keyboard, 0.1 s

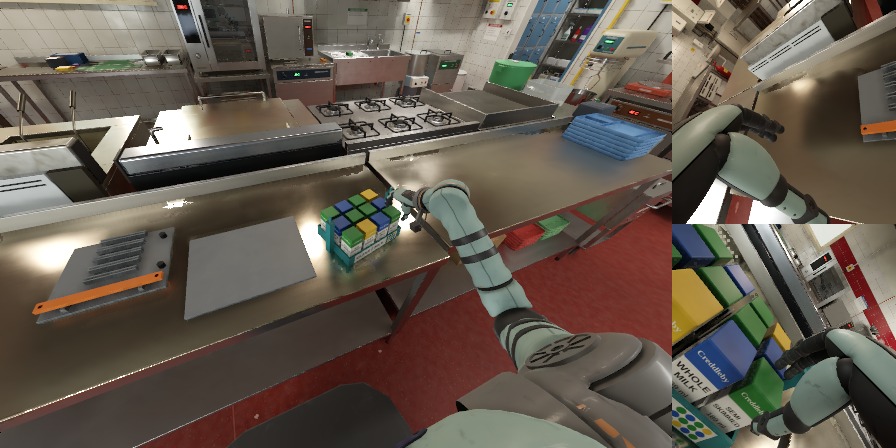R 194 449 513, 0 95 32, -55 -27 79, 50, tips 10 6 105, 19 69 107, 3 70 109. L -612 232 89, 0 100 0, 88 0 -47, 81, tips 13 10 103, 18 -89 104, 3 -90 105. Base. Head -22 41. Camera 568, 2 71 71, 100 -3 0

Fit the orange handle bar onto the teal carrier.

R> x2 thumb 0 3 0
